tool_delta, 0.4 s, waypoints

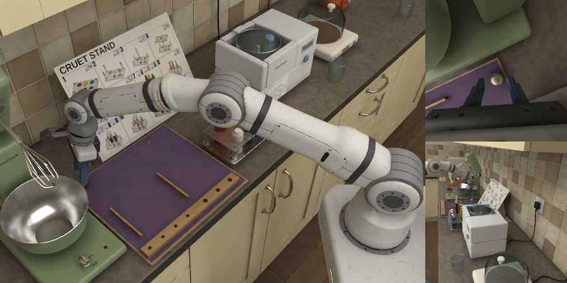R -346 954 835, -18 98 -9, -46 0 89, 43. Base. Camera 1011, 1 70 71, 100 -1 0

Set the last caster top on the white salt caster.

R493500534501500500500 B500500500
